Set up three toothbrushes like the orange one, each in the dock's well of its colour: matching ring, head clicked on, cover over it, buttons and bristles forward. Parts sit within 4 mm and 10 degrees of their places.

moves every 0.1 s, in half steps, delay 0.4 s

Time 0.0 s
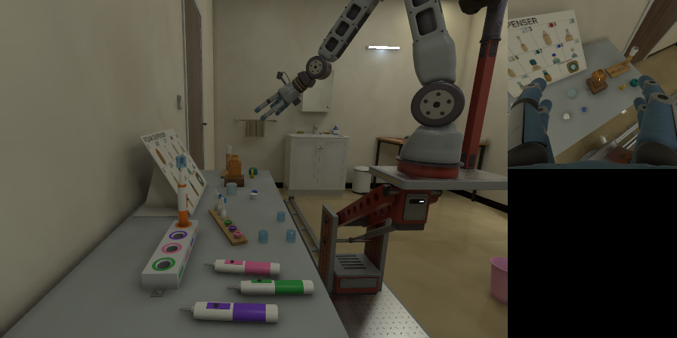C512 R514500528433561542544487589126t518426647i518574647m482574647r482426647e609391468

hold
R498506488t500504500i500496500m500496500r500504500
R495514473t500507500i500493500m500493500r500507500
R490526448496498498500t500510500i500491500m500491500r500509500
R489536428491496495500t500510500i500490500m500490500r500510500
R487542409485492492500t500508500i500490500m500490500r500510500
R484546399483490488500t500506500i500489500m500489500r500510500
R482550395481490487500t500505500i500489500m500489500r500511500
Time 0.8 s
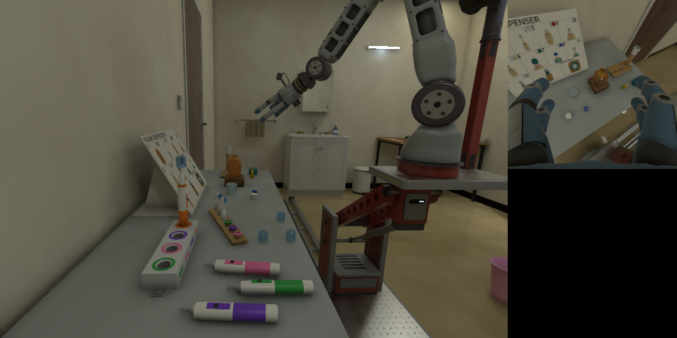C512 R513503523433561541544488589117t518434647i518566647m482566647r482434647e607391468

R482552395482488484500t500506500i500489500m500489500r500511500
R482550395480488483500t500507500i500489500m500489500r500511500
R482548395480488483500t500507500i500489500m500489500r500511500
R482550395481488480500t500508500i500489500m500489500r500511500
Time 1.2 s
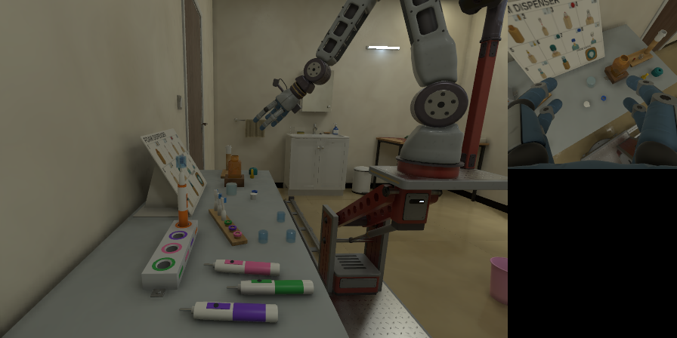C512 R510512504435570530538495592094t518443647i518553647m482553647r482446647e603392464

R481550393482488479500t500508500i500489500m500489500r500511500
R480550392484488477500t500509500i500489500m500489500r500511500
R480548392485488479500t500508500i500488500m500488500r500511500
R480548392486488477500t500509500i500494500m500494500r500506500
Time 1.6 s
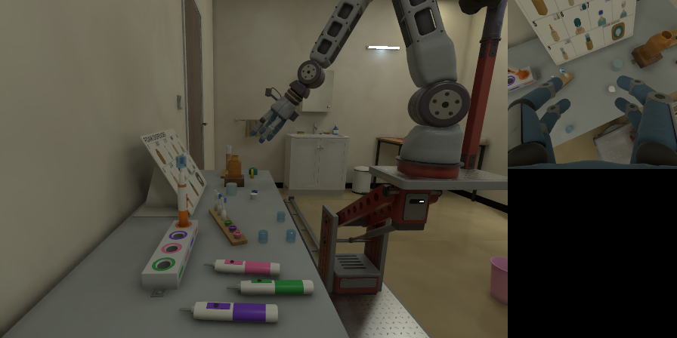C512 R507523482443581516530503595072t518452647i518540647m482540647r482460647e595394461

R480546392489488478500t500510499i500495499m500495499r500506499
R480546389491488476500t500511500
R480548389494490477500t500504499i500493498m500493498r500507498
R481550390494492477500t500513496i500477493m500477493r500523493
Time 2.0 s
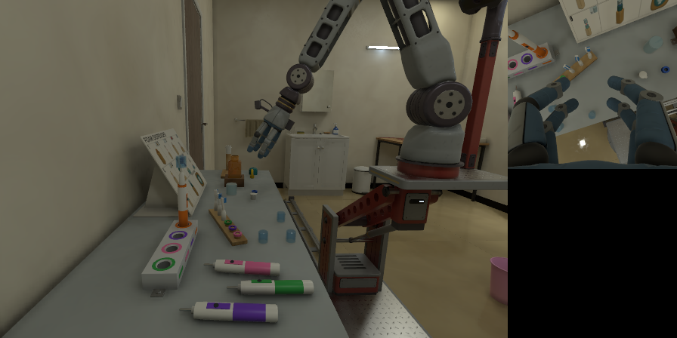C512 R504534461456590503524509597048t518463647i518527647m482527647r482472647e584399456

R481552393495490478500t500502500i500500501m500500501r500500501
R481550393498490478500t500504500i500499500m500499500r500501500
R481552393499492480500t500497502i500511503m500511503r500488503
R483552392500494482500t500499501
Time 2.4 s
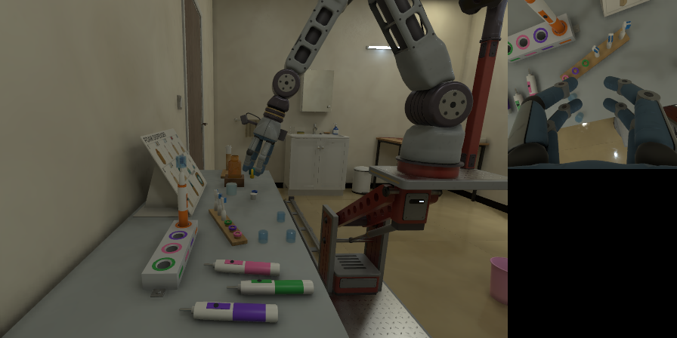C512 R500544439471596496518510598027t518474645i518518644m482518644r482482644e572406447

R481552393500494482500
R483552392503492482500
R482552395504494483500
R485552398505494488500i500501500m500501500
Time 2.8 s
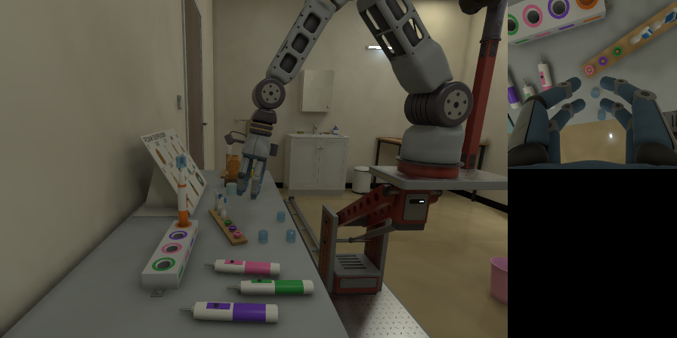C512 R497554417486599494514508599030t518476646i518522646m482522646r482478646e561417435

R484548406507496489500
R488540424506498492500
R491530445503498495500
R496518470
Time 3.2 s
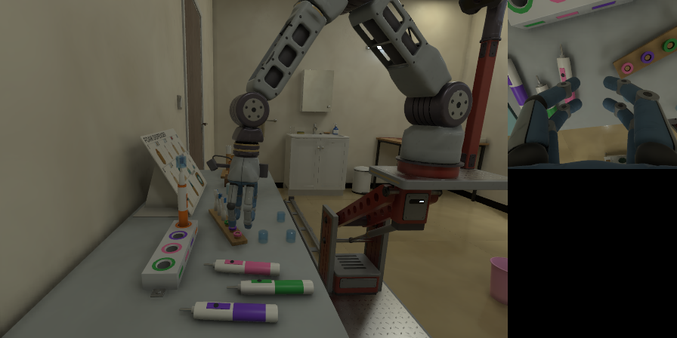C512 R494565396497600497511504599032t518476647i518524646m482524646r482475646e552431421

hold
hold
hold
hold
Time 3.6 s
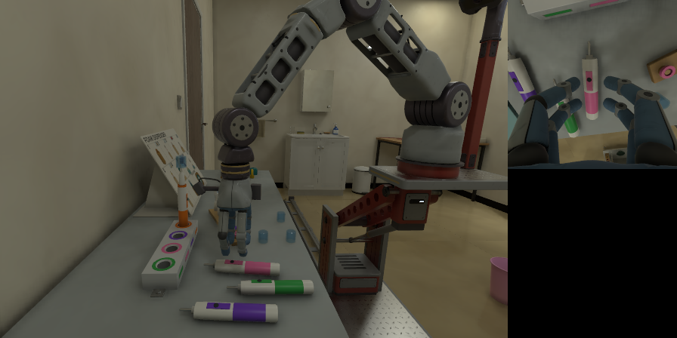C512 R492572384502600500509500600033t518476647i518524646m482524646r482475646e549440413

R500516503
R500530503
R500542503
R500540503
R500538503
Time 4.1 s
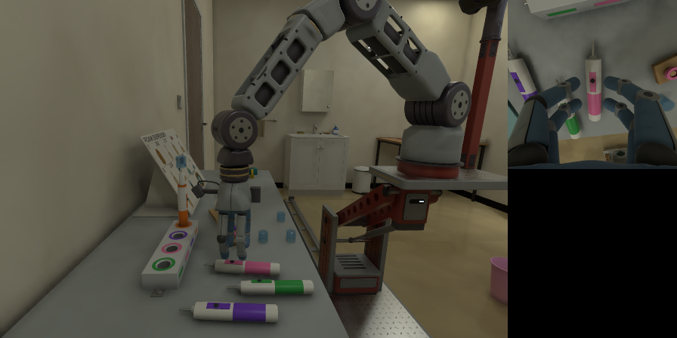C512 R492572384502600500509500600033t518476647i518524646m482524646r482475646e549441413

R498528501
R500518500
hold
R500500500
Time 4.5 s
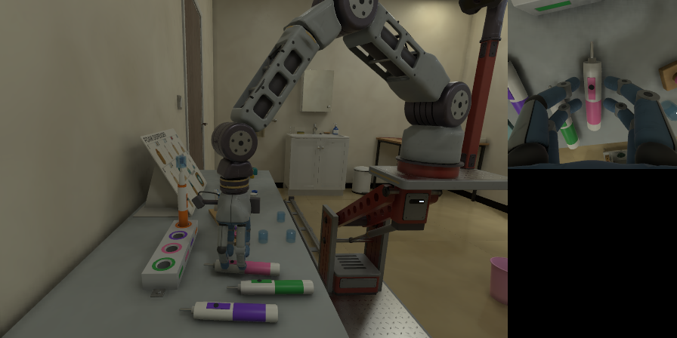C512 R492580384502600500509500600033t518476647i518524646m482524646r482475646e546446412

hold
hold
Rt500504500i500497500m500497500r500503500
Rt500505500i500496500m500496500r500504500
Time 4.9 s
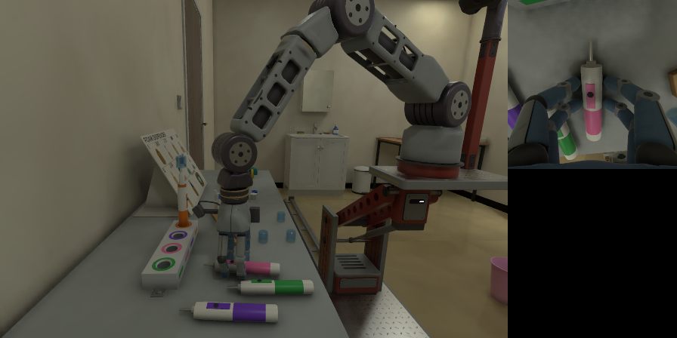C512 R492583384502600500509500600033t518476647i518524646m482524646r482475646e545448411

Rt500505500i500496500m500496500r500505500
Rt500505500i500496500m500496500r500504500
Rt500500499i500501500m500501500r500505500
Rt500504498i500494498m500495498r500505498
Rt500509497i500486496m500487496r500512496
Rt500514495i500479492m500479492r500518493
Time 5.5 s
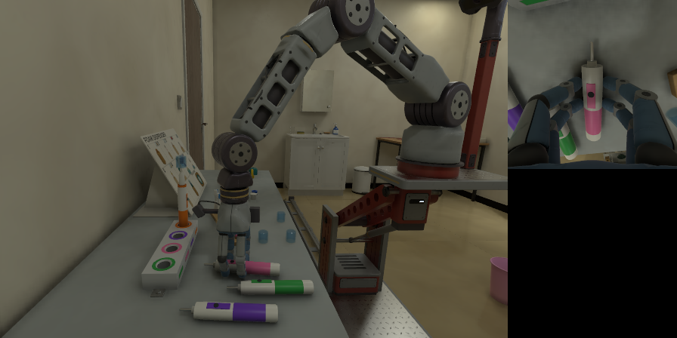C512 R492583384502600499509500600026t518480647i518522647m482521647r482479647e545448411

Rt500514495m500479492r500518493
Rm500481493
hold
hold
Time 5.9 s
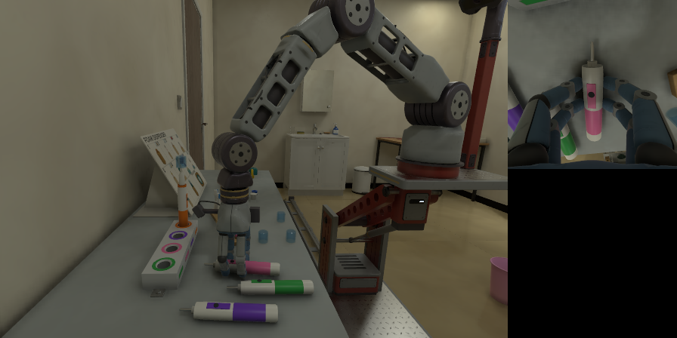C512 R492583384502600499509500600023t518481646i518520646m482520646r482481646e545448411

R500486500
R500474500498498504500
R498466501495496512500
R498468504490494519500
R491464505488494526500
R487462506487494532500
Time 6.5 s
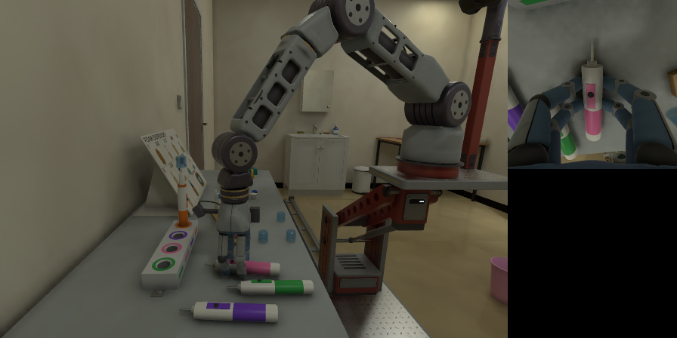C512 R492582384501600499509500600023t518481646i518520646m482520646r482481646e546446412

R482462507487494534500
R479462509487494534500
R475464511488494536500
R472464510490494537500
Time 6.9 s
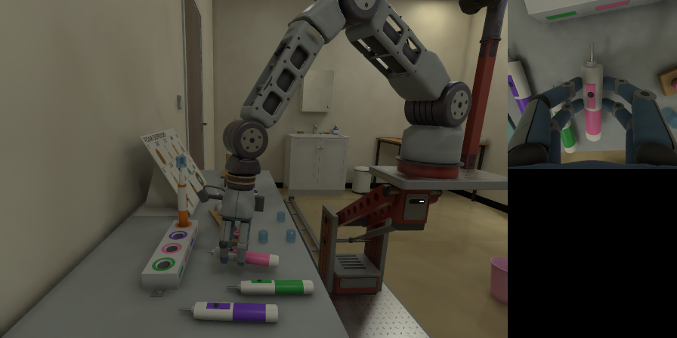C512 R490575385487599492504508600023t518481646i518520646m482520646r482481646e551436415

R471466512491496536500
R469466513492496538500
R466468513494498539500
R468468511494498539500
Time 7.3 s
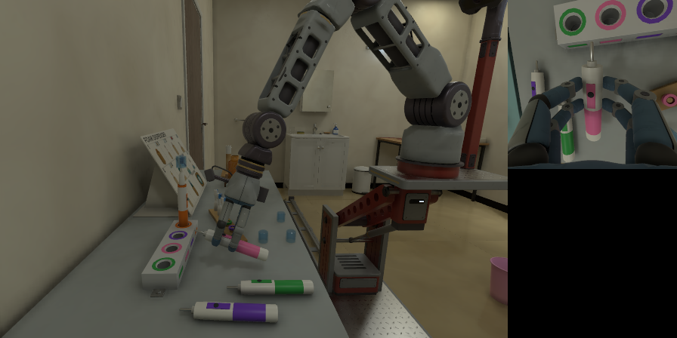C512 R485567386463591483497517599023t518481646i518520646m482520646r482481646e554429418

R466470510495498538500
R466472510498498538500
R464476510499498540500
R466478510499500540500
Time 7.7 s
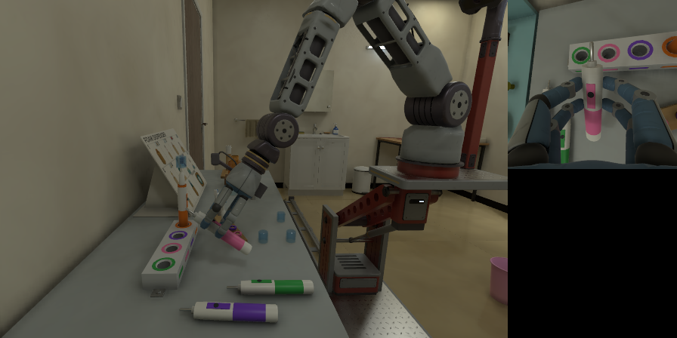C512 R478560389441578478490520597023t518481646i518520646m482520646r482481646e555427420

R466482510499500540500
R467482507501500538500
R467488507501500538500
R468490506502500540500
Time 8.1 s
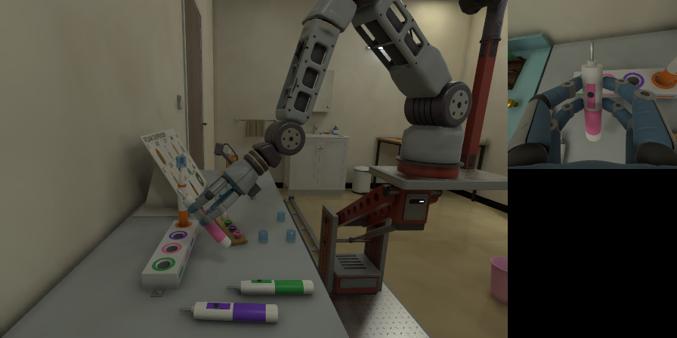C512 R470554391423559476483518597023t518481646i518520646m482520646r482481646e552431420

R471496506502502540500
R473500505504502539500
R477506501504502536500
R480512501503502531500r500519492
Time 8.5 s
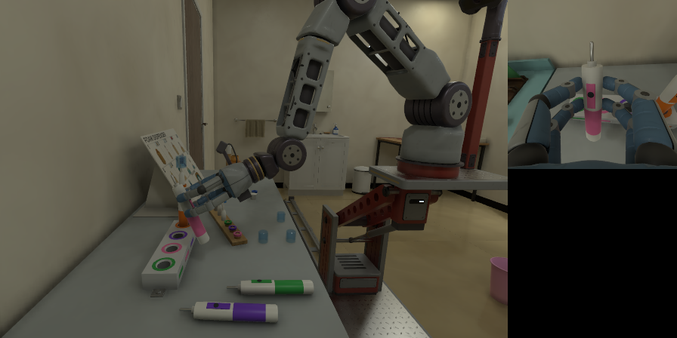C512 R463550392410536476479512597023t518481646i518520646m482520646r482481646e547439419

R486512499502502524500
R490512498501502517500
R496506498501500510500
hold
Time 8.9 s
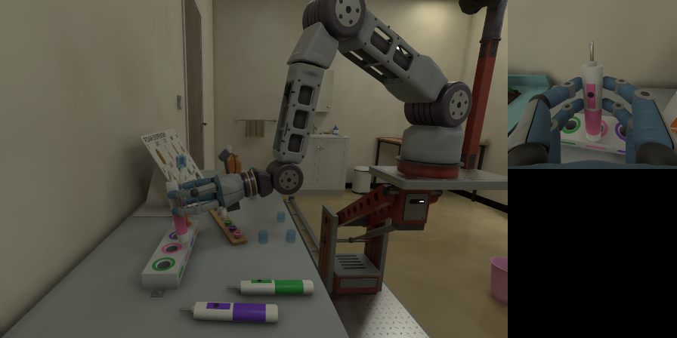C512 R458549393403512477478504597023t518481646i518520646m482520646r482481646e541452417

hold
hold
R500504500501498502500
R500510500501496504500
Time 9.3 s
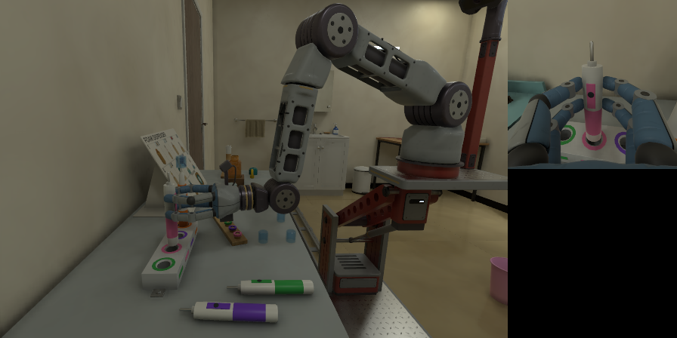C512 R456551393402502478478500598023t518481646i518520646m482520646r482481646e539458416

R500520500
R500530500
R500532500
R500532500
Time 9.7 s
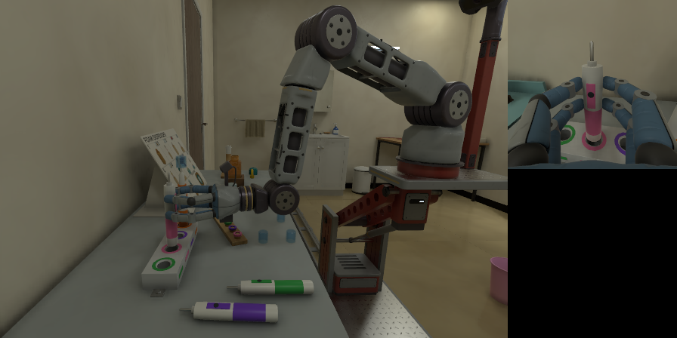C512 R456552393403501477477500597023t518481646i518520646m482520646r482481646e538459416

R500524500
R502522499
R500512500
hold
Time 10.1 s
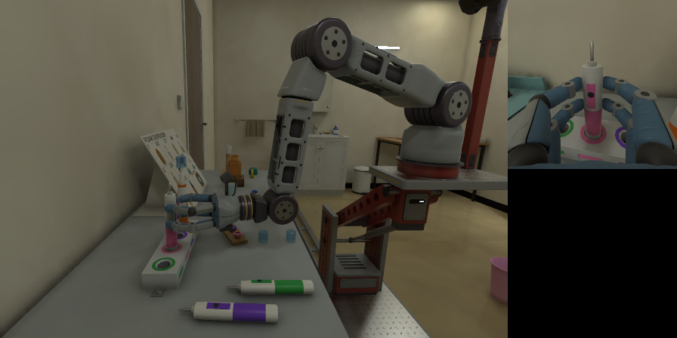C512 R456558393403500476476500597023t518481646i518520646m482520646r482481646e536465416

R500500500
hold
hold
R500500500t500507498i500490497m500490497r500510497
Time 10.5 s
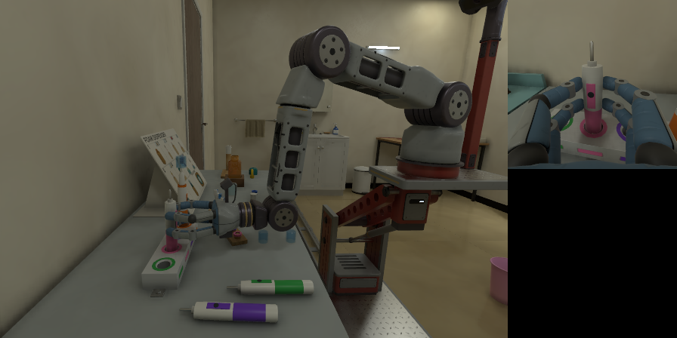C512 R456561393403500476476500597023t518481646i518520646m482520646r482481646e536468416

Rt500500501i500499500m500499500r500501500
Rt500499500i500501500m500501500r500499500
hold
Rt500500499i500501500m500501500r500500499
Rt500499500r500499500
R500500500t500497500i500502500m500502500r500498500
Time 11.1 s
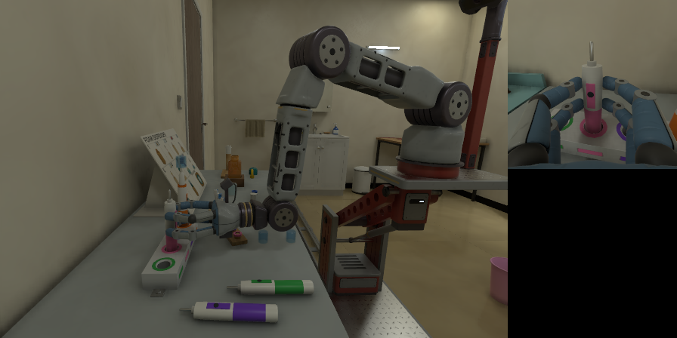C512 R456561393403501476476500597026t518479647i518521646m482521646r482479647e536468415

Rr500498500
Rt500499500
Rt500499500r500499500
Rr500499500
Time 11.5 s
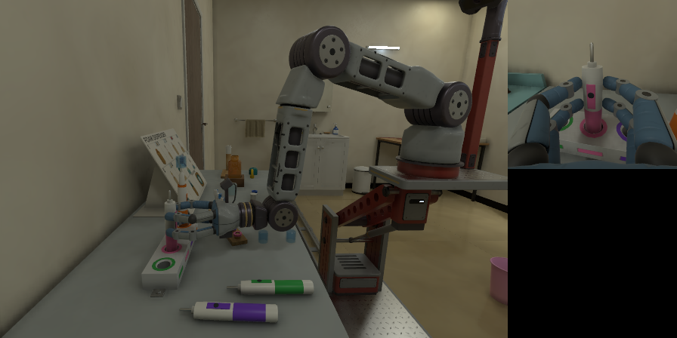C512 R456561393403501476476500597029t518478647i518523646m482522646r482478646e536468415

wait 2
R514496504500500497500m500501500r500499500
R529490507501500494500
R540486508500498487500
R542486507498498478500
R543486501497498469500
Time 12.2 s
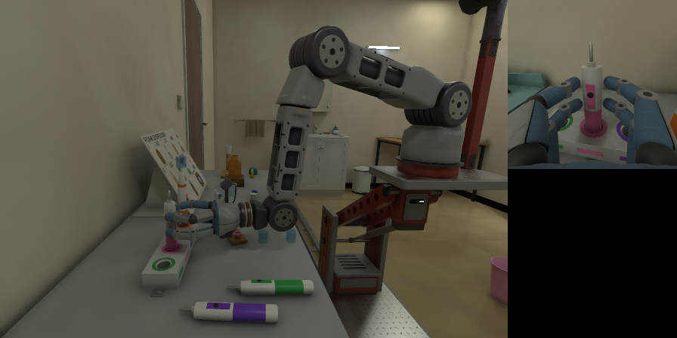C512 R457561393403501476476500597032t518476647i518524646m482524646r482476646e536468415

R542488494496500461500
R541492487495498460500
R537498479495498460500
R532502473498498460500
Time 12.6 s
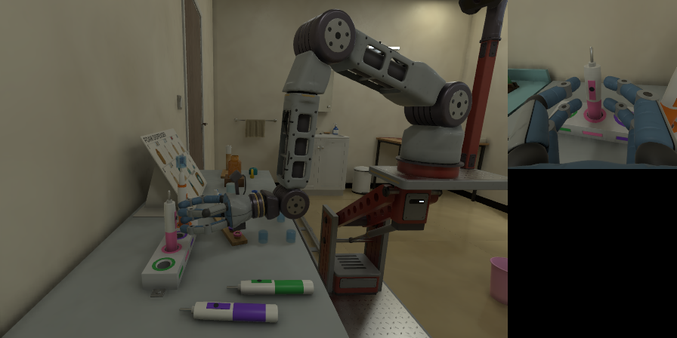C512 R465558394404514475475504597032t518476647i518524646m482525646r482476646e540456416

R529502466498498460500
R526506463498498460500
R524510457499498459500
R523512452499498459500
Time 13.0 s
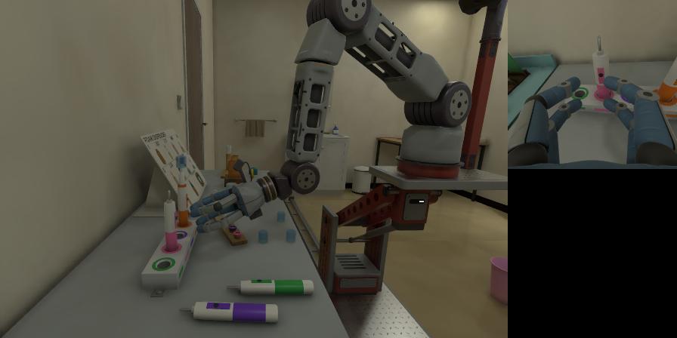C512 R473558390412539473477514596032t518476647i518524646m482525646r482475646e547442415

R521510451502498459500
R520514449502498459500
R518514446505498459500
R515518446506498461500
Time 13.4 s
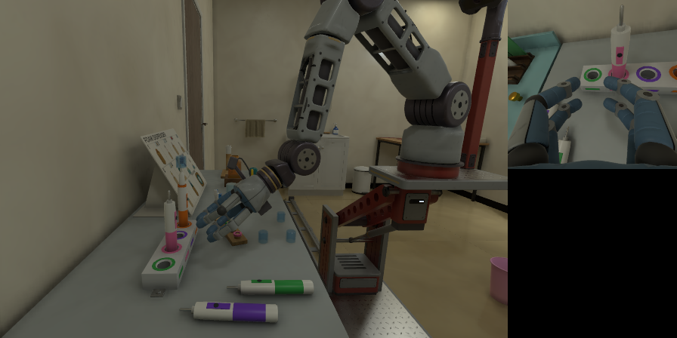C512 R478561381426562472481521596032t518476647i518524646m482525646r482475646e553433414

R515518443508498460500
R512520446509500458500
R512518446511502460500
R512518446513502463500
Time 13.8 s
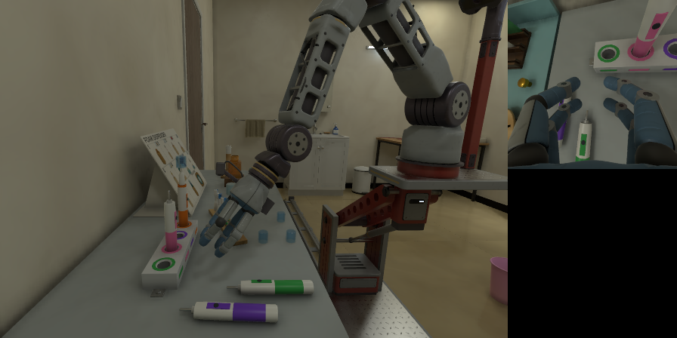C512 R482564371446580473486523596032t518476647i518524646m482525646r482475646e556432411

R512520449516502463500
R508518454518504462500
R505518459517504465500
R503514469517506467500
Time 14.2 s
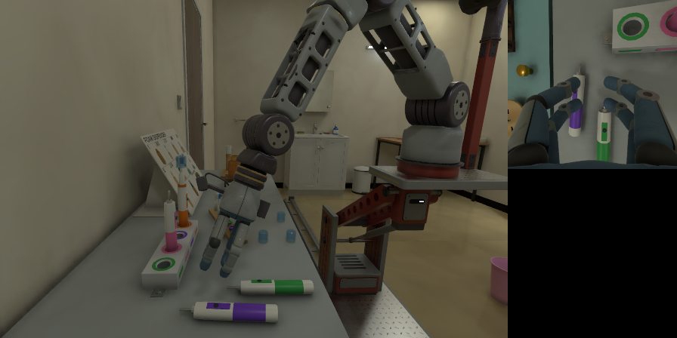C512 R485569360470593480492519598032t518476647i518524646m482525646r482475646e555438405

R503512479517506470500
R501508489513506478500
R501506494510504487500
R502502499505504493500
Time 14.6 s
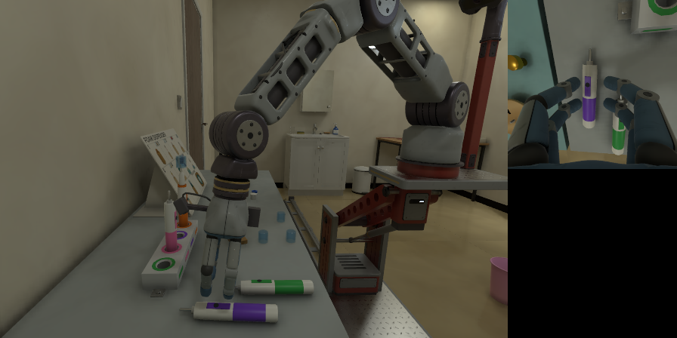C512 R487573352494600492499508600032t518476647i518524646m482525646r482475646e551450398

hold
hold
hold
R498512501
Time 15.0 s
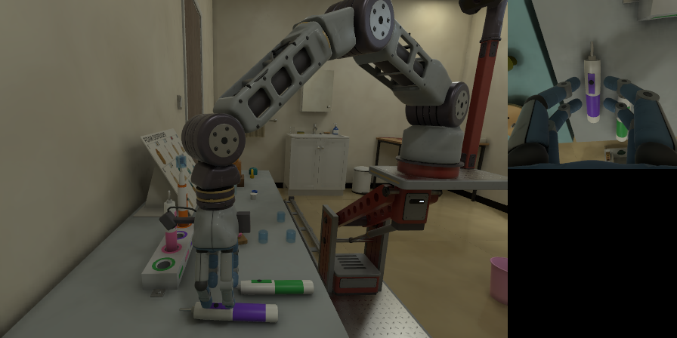C512 R488574350505600500503500600032t518476647i518524646m482525646r482475646e549459396

R498526501
R498536501500498500500
R499534498
R499532498
R500524500
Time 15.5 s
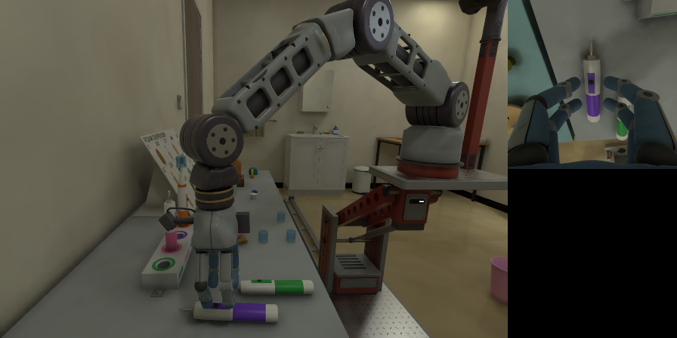C512 R488575351505600500503500600032t518476647i518524646m482525646r482475646e549461396

R500514500
hold
hold
hold
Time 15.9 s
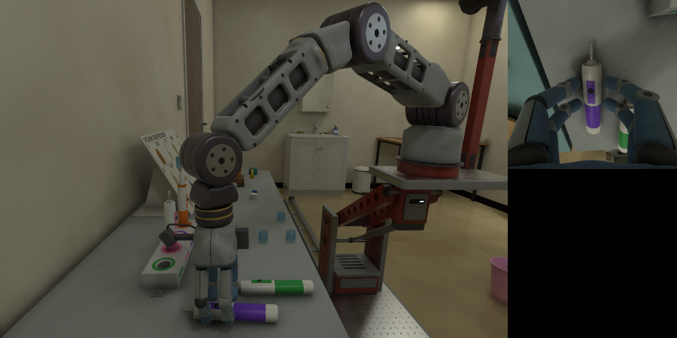C512 R487582350505600500502500600032t518476647i518524646m482525646r482475646e547465395

Rt500502500i500499500m500499500r500501500
Rt500505500i500495500m500495500r500504500
Rt500505500
Rt500505500i500495500m500495500r500504500
Rt500500499i500501500m500500501r500504500
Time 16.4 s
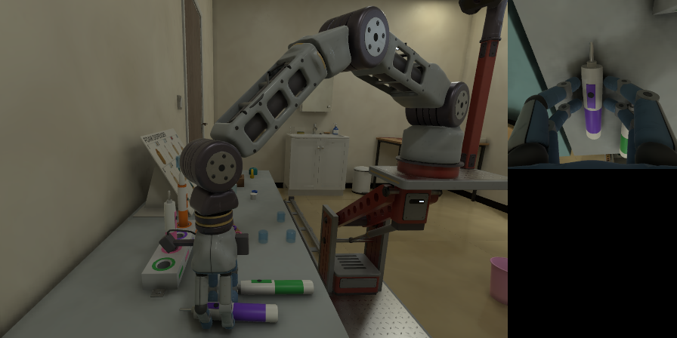C512 R487583350505600500502500600032t518476647i518524646m482525646r482475646e547466395

Rt500502499i500498499m500499499r500501500
Rt500507498i500490497m500491497r500507498
Rt500512496i500482494m500483494r500514495
Rt500515494i500478492m500479492r500519492
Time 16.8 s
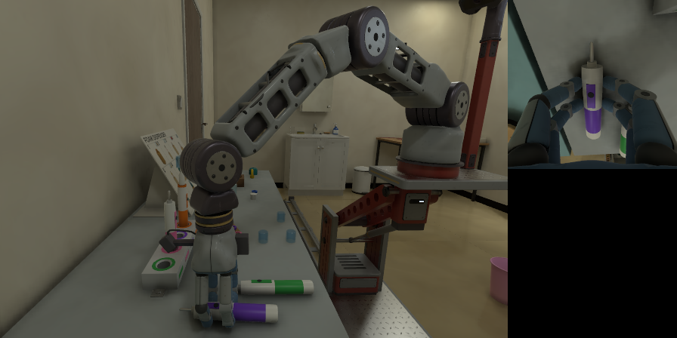C512 R487583350505600500502500600026t518480647i518521647m482521647r482479647e547466395

hold
Rm500481493
Rt500514495i500480492
hold
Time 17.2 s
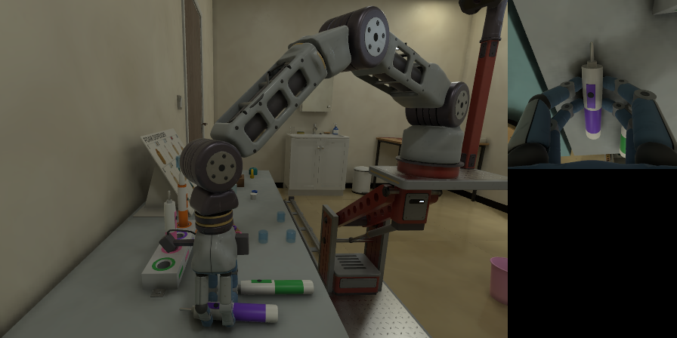C512 R487583350505600500502500600023t518481647i518520646m482520646r482480646e547466395

hold
R501484502
R503470503
R507456512497500505500
R512452524493498511500
R511444538488496520500
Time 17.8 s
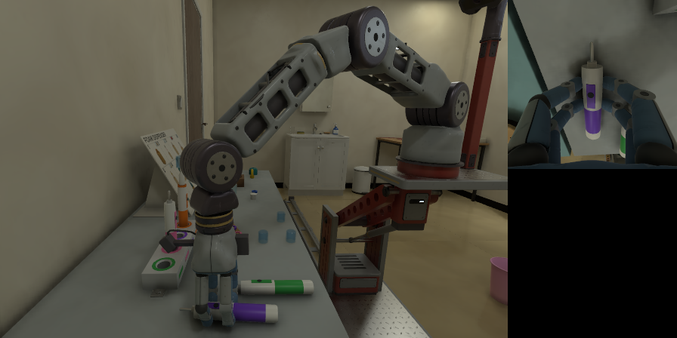C512 R488582350505600500502500600023t518481646i518520646m482519646r482481646e548465395

R504444549483496527500
R499446555483496533500
R494452555484496534500
R490460553487494534500
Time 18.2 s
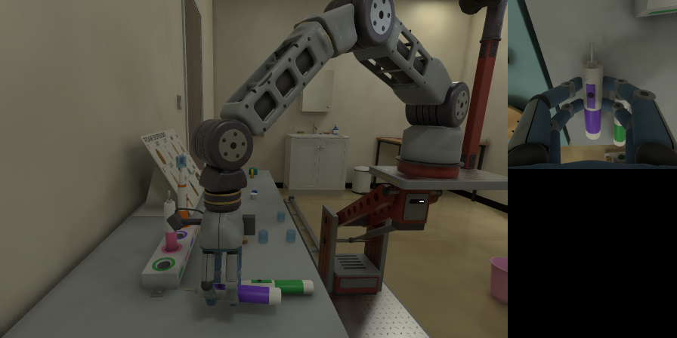C512 R489573355497600495501505600023t518481646i518520646m482519646r482481646e551450399

R487464553487494534500
R482468554488496536500
R481470552490496537500
R480472551491498539500
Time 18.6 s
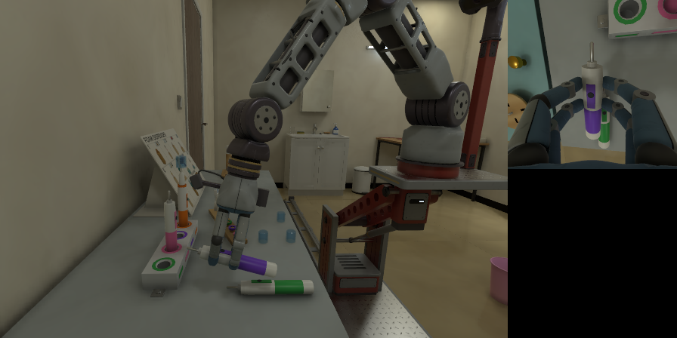C512 R488563365475595484495516599023t518481646i518520646m482519646r482481646e557432408

R477474553492498540500
R474476556495498541500
R472480554495498541500
R471482553496500539500
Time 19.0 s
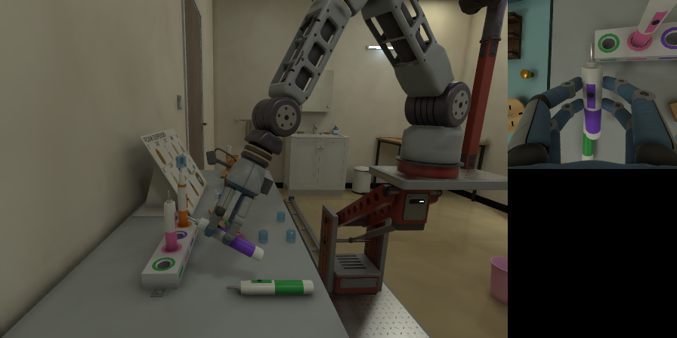C512 R484556375452584475487521597023t518481646i518520646m482519646r482481646e560425415

R468484553498500541500
R467486551499500543500
R466488549501502541500
R464492548501504541500
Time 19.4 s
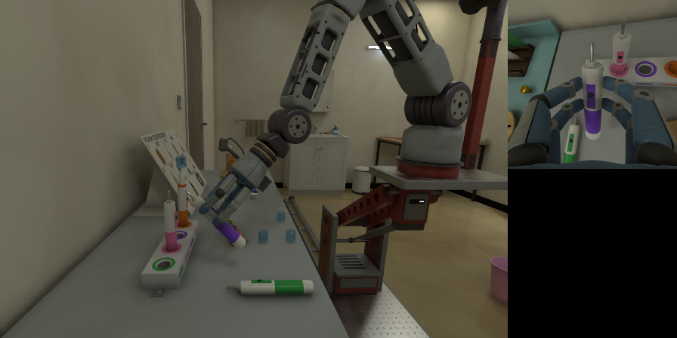C512 R477551386431566472480520596023t518481646i518520646m482519646r482481646e558424421

R462494548503504541500
R460500546503504541500
R458502543503504541500
R454508538504504539500
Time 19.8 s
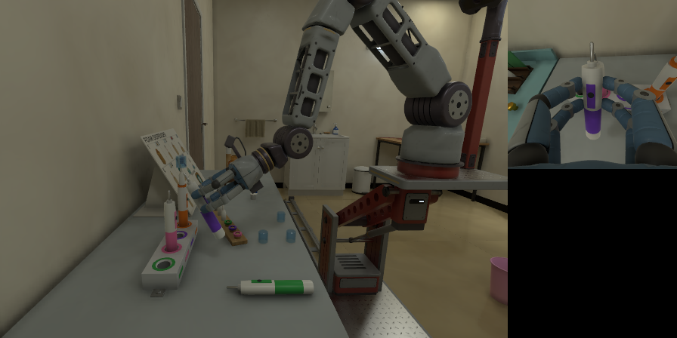C512 R470548397414544473476513596023t518481646i518520646m482519646r482481646e551431424

R454512533503504534500
R461516522501504526500
R472518513501502517500
R482512507
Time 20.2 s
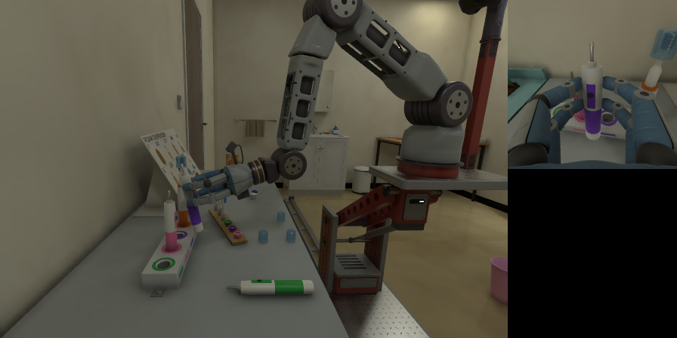C512 R461548406405519476476504597023t518481646i518520646m482519646r482481646e542444427

hold
hold
hold
R502500499500500503500
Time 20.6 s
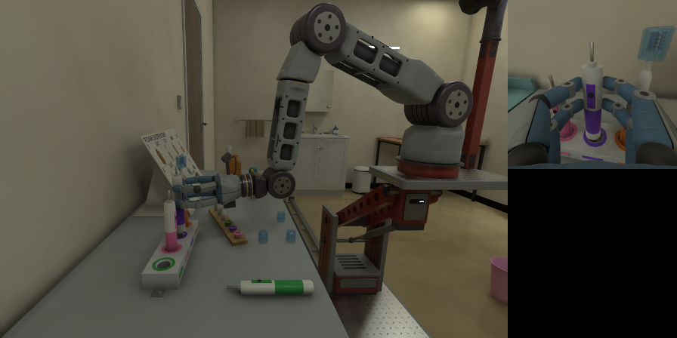C512 R455551409403507478478500597023t518481646i518520646m482519646r482481646e536454429

R502504499499498506500
R502516499
R500524500
R500528500
R500528500
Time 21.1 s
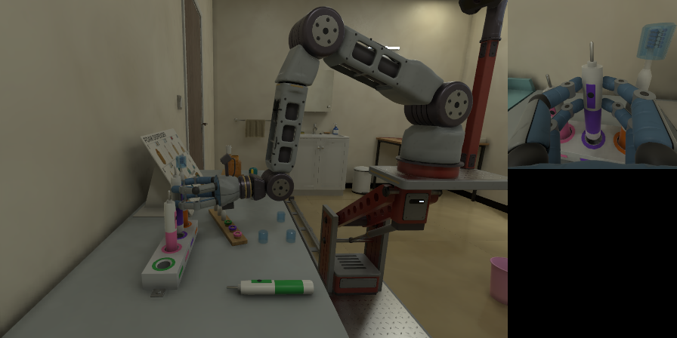C512 R455551409403505477477499597023t518481646i518520646m482519646r482481646e536456429

R500526500
R500522500
R500520500
R500516500
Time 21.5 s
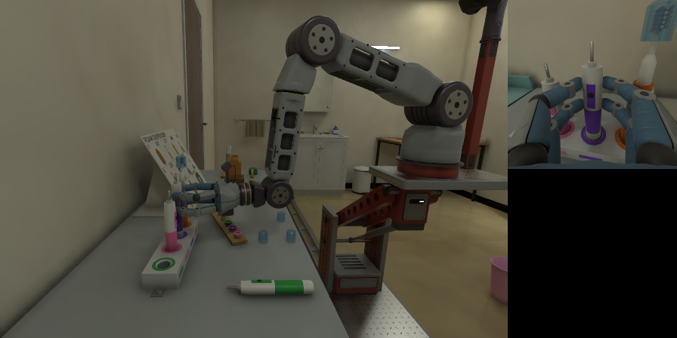C512 R455556409403504477477499597023t518481646i518520646m482519646r482481646e534461429

R500510500
hold
hold
hold
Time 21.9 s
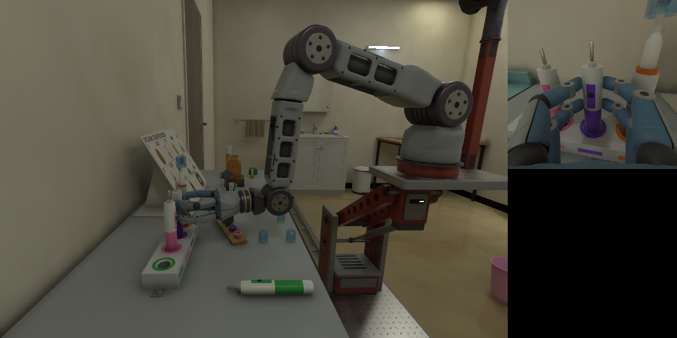C512 R455560409403504477477499597023t518481646i518520646m482519646r482481646e533465428

Rt500507498i500489497m500490497r500510497
Rt500499500i500499500m500499500r500501500
Ri500501500m500501500r500499500
hold
Rt500500499i500501500m500501500r500500499
Rt500499500r500499500
Rt500497500i500503500m500502500r500497500
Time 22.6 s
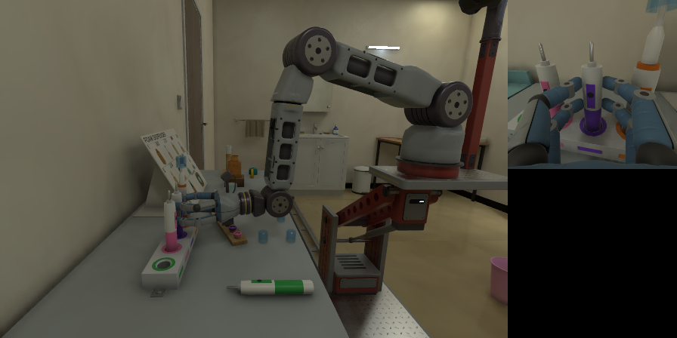C512 R455561409403504477477499597026t518479647i518521647m482521647r482479646e533465428

hold
Rt500499500i500502500r500499500
Rt500499500m500501500
Rm500501500
